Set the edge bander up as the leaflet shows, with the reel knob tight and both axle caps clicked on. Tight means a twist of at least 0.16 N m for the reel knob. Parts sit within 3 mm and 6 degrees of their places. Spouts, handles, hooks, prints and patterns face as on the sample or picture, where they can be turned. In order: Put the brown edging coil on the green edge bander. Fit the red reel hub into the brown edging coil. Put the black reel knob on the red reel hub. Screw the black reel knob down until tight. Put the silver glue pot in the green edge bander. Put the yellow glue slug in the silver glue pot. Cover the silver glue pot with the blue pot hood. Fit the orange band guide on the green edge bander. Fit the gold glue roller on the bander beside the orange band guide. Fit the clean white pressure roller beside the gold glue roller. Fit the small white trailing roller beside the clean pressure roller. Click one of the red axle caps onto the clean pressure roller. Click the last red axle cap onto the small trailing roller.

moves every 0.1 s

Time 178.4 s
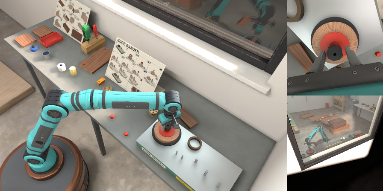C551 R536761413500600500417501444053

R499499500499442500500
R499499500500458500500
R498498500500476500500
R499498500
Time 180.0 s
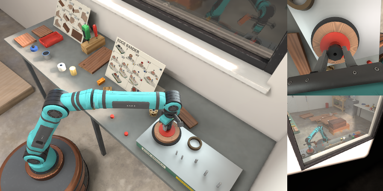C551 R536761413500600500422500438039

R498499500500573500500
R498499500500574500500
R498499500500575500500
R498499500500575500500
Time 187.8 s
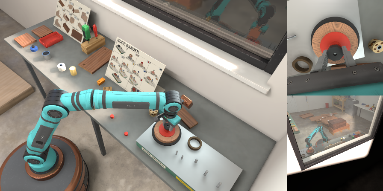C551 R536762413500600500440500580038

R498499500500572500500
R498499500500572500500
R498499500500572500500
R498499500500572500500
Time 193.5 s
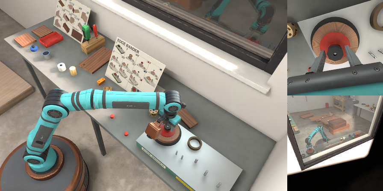C551 R536762413500600500573499431053

R486461512500495501500
R474457525499490502500
R461460538497486503500
R452465547496482503500
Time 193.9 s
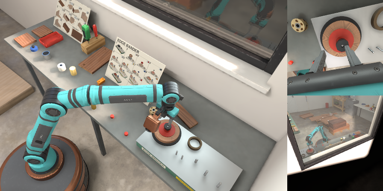C551 R531750419499600499578500437053

R448472551494480503500
R446476552494478503528
R446480551493477504500
R446482551492476504500
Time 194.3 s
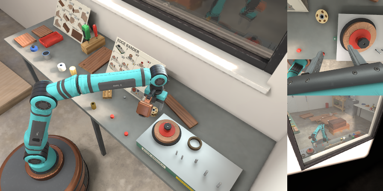C551 R515742435497600492590499456078

R447485549491476503500
R448487548491476503500
R450489546491476502500
R452491544490475502500
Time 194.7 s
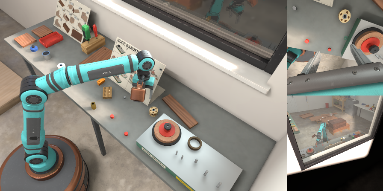C551 R501739448496598482597499478081

R453492542490475501500
R454493541490475500500
R455494540491476499500
R456495540491476499500
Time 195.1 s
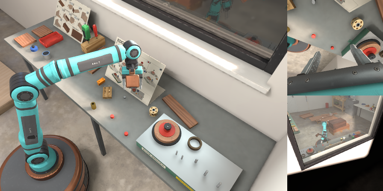C551 R485737463503595470600500508081

R457495539492476498500
R458496539492475498500
R459497538492475497500
R459498537492475497500
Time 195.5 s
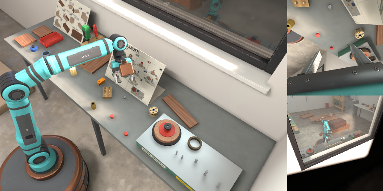C551 R473736476514592463594500534081

R460499537493475496500
R460500537494475496500
R460501537494475496500
R460501537495475496500
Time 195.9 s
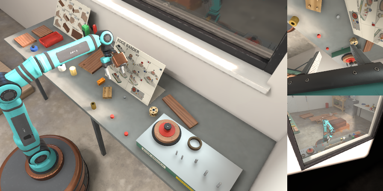C551 R461736487528588461582500558081

R460502537495474495500
R460502536496474495500
R460503536497474495500
R460504536497474495500
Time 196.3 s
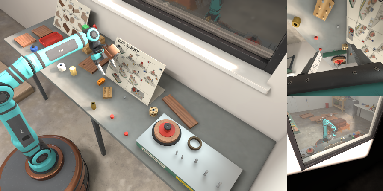C551 R449737499542584466562500578081

R460505536498474496500
R459506536498474496500
R459506535499474496500
R459506535499474496500
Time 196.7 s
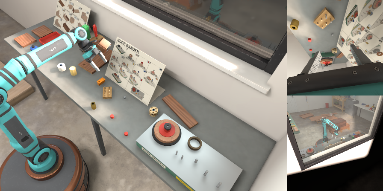C551 R437739511554581477538500592081

R458507535500474497500
R457508536500474497500
R457509535501474497500
R456509535501473497500
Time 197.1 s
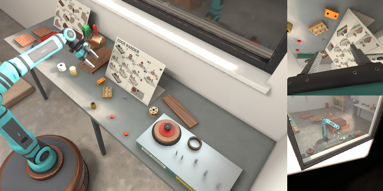C551 R424741522562578493511501599081

R455510535501473498500
R454510534501473499500
R453511534501474499500
R452512534501474500500
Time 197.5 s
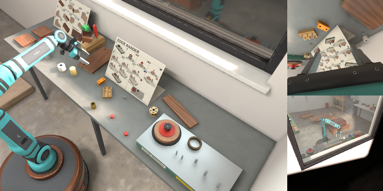C551 R412744532563577509486501599081

R451512533501473500500
R450513533501473500500
R449513532501473500500
R448514532501473500500
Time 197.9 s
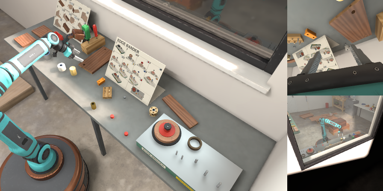C551 R395749544558576528455501590081

R447515532501473501500
R445515531501473501500
R444516531500474501500
R442515530500474501500
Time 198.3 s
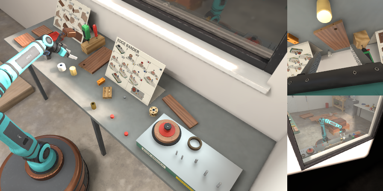C551 R378754554548576544432501573081

R441516530500473501500
R439516530500473501500
R437517529501473501500
R434517530501473501500
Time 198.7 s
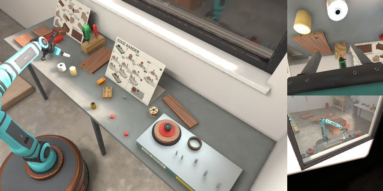C551 R360759564534577555414501551081

R432517529501473501500
R430516529501473501500
R428516528501474501500
R428515528501475501500
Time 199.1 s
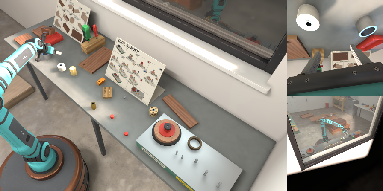C551 R339764573517576563403501525081

R433514525501478501500
R441511522501481501500
R453509518501485501500
R465506513502489501500
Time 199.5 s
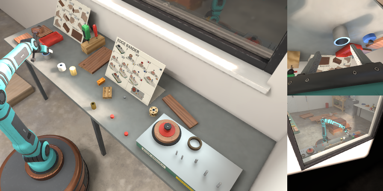C551 R321769580504576565400501505081

R479504508
R489501504501497501500
hold
hold
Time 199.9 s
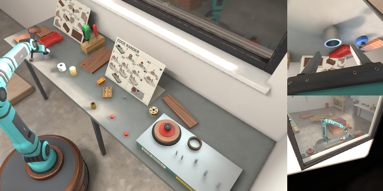C551 R314770583499575566400501498081

hold
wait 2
R501499498
R502499498
R503499498
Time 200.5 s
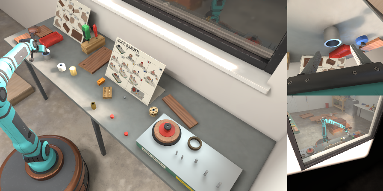C551 R314770583499575566400500497081

hold
hold
hold
R501507504
R502516511
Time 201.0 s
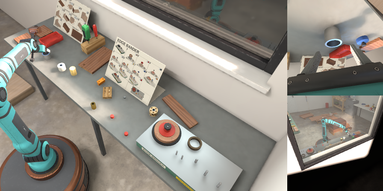C551 R315771584499575566400500497081

R503527515
R502532516500500501500
R501531513
R500525509
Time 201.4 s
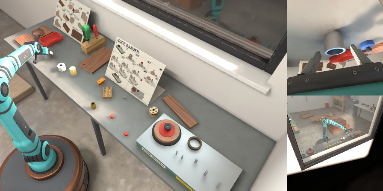C551 R315781589498575566400500498081

R500517505
hold
hold
R500499499500500500460
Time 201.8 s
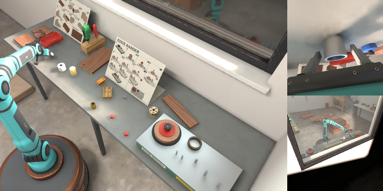C551 R315784590498575566400500498080

R500498499500500500460
R500498499500500500460
R500498499500500500490
R500498499500500500490
R500498499500500500490
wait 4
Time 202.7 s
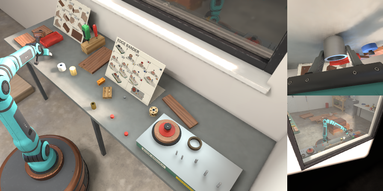C551 R315784590498575566400500498056

R504488496500501500500
R509479491
R524471480501504500500
R538469468501505500500
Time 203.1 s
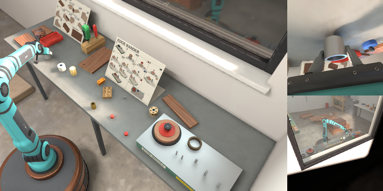C551 R319779587499575566400500499056

R551471459501508499500
R557472455500509499500
R560474454500510499500
R561475454499510500500
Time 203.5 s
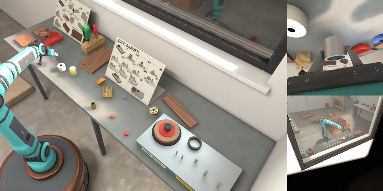C551 R336771574505575566400500508056

R562476453500510500500
R563477453500511500500
R563478453500512499500
R564479453499512499500
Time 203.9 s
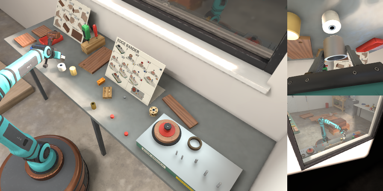C551 R353765561511575565402499518056

R564480454499513499500
R564480454499513500500
R565481454500514500500
R565481454500514499500
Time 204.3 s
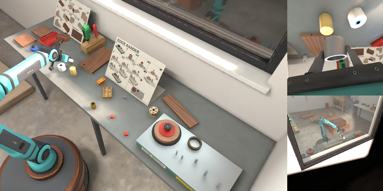C551 R372759547520576562405499531056

R565482454500514499500
R565482453499514499500
R566483454499515499500
R566484453499515499500
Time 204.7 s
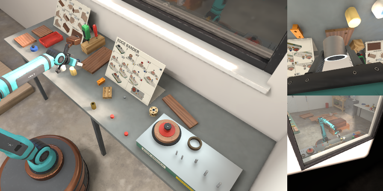C551 R392754533528576559410499544056

R566485454500515499500
R566485453500515499500
R566486453500515500500
R566486453499515500500
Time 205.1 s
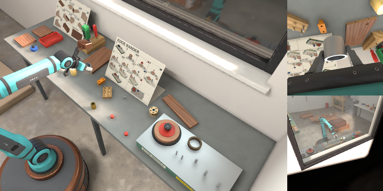C551 R414749517538576553419499559056

R567487453499515499500
R567488453499515499500
R566488453500514499500
R566488453500514499500
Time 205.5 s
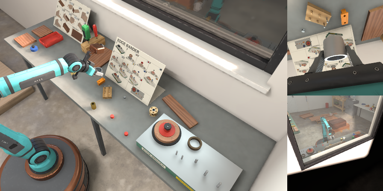C551 R435746502546576547429499571056

R566490453500513499500
R567490453499513499500
R567491453499513500500
R567492453499512500500
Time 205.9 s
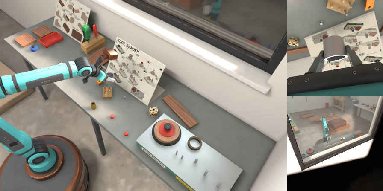C551 R455743488551576540439499580056

R566492453500512500500
R566493453500511499500
R566494453500511499500
R566495453499510499500
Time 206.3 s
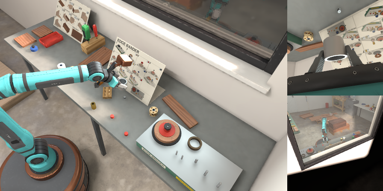C551 R475741474556576534449499586056

R566495453499510499500
R565496453499509499500
R565497453500508499500
R565498453500508499500
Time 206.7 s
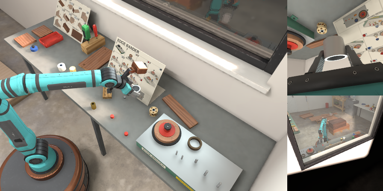C551 R495740459559576528457500590056

R565498452500508499500
R565499452500508499500
R564500452500507499500
R564501453500507499500
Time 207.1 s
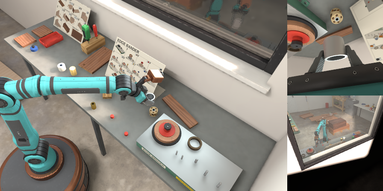C551 R515740444561576524464499593056

R563503453500506499500
R563504453500506499500
R562505453500505499500
R562506452499505499500
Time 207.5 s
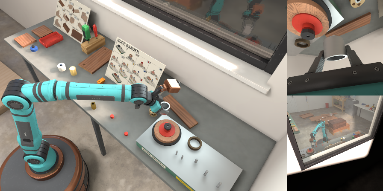C551 R535742430562576520470499595056

R561508452499505499500
R560510452499505499500
R560512452500505500500
R559515452500505500500
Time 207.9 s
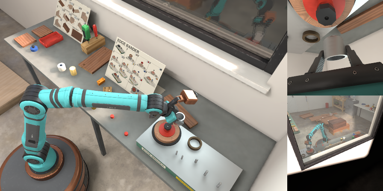C551 R551745417563576517474500597056

R557519453500505499500
R554523455500504499500
R546527461500504499500
R537529468
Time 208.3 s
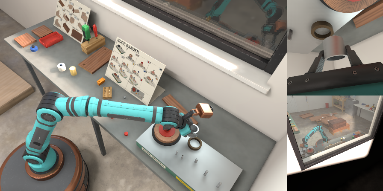C551 R571754401564576514479500598056

R525529477
R514524486
R506517493
hold
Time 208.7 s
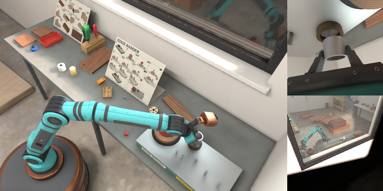C551 R576762396564575513480500598056

hold
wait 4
R498497500
R497497501
hold
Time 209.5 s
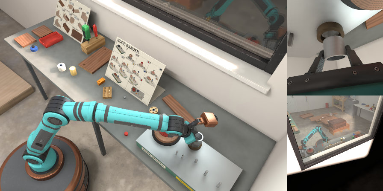C551 R576762396564575513480500598056

hold
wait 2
R498498499
R498499498
R497499496
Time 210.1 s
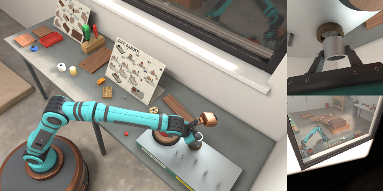C551 R576762396564575513480500598056

R497500495500500499500
R497500495
R497502497
R498503498
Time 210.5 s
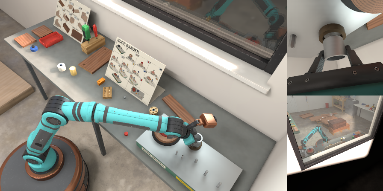C551 R575763395565575513480500598056

R498505499
R498505500
R498505500
R498504500
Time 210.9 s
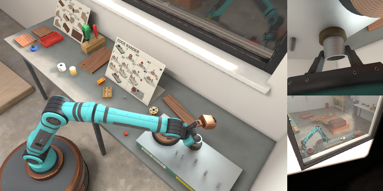C551 R575765395565575513480500598056

R499504500
R499505500
R499505500
R498505500
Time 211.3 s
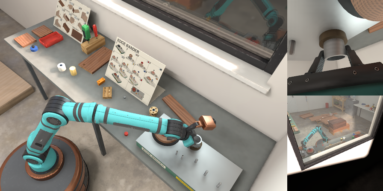C551 R575767395565575513480500598056

R498505499
R498505499
R498505499
R498504500
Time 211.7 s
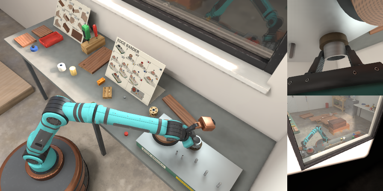C551 R575769395565575513480500598056

hold
R499498500
hold
hold
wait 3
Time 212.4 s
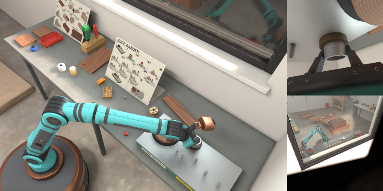C551 R575769395565575513480500598056

R499498500500500500514
hold
hold
hold
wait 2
